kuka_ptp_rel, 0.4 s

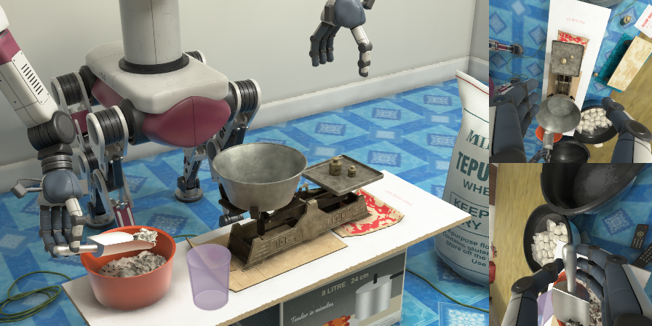R joints 109 52 34 92 -14 42 114, 620 -442 429, 63 -15 -77, -76 -33 -56, 16, tips 0 -18 144, 23 16 146, 0 16 146, -23 13 146. L joints 130 44 71 108 87 74 75, 625 196 681, 0 0 -100, 98 17 0, 100, tips 0 59 145, 23 -58 147, 0 -58 147, -23 -58 147. Torso joints 24. Camera 1767 -694 1145, -78 44 -44, 50 87 -3

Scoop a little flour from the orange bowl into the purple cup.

R: PTP_REL {A1 7.59, A2 -3.90, A3 -2.53, A4 2.24, A5 7.71, A6 1.50, A7 -8.31}
R: GRIP(0.8)
L: GRIP(100.5)
